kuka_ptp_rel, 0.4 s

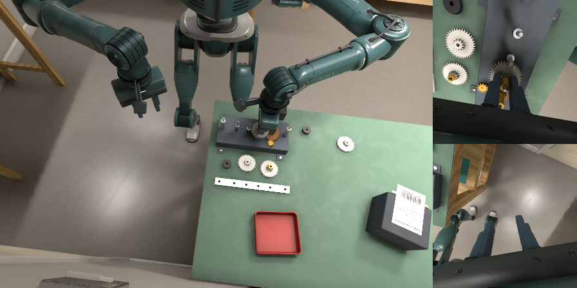R joints 98 41 -86 101 -83 97 -148, 460 -172 162, 1 0 -100, 48 -88 1, 37. L joints 92 40 -95 105 90 -86 -29, 445 150 70, 1 0 -100, -100 8 -1, 15. Torso joints 367. Base. Camera 815 -4 735, -42 3 -91, -4 100 5

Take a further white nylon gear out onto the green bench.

R: PTP_REL {A1 0.02, A2 0.05, A3 0.01, A4 0.09, A5 0.01, A6 0.00, A7 0.05}
L: PTP_REL {A1 1.85, A2 0.13, A3 1.53, A4 0.18, A5 1.93, A6 -2.17, A7 -0.01}
L: GRIP(9.9)
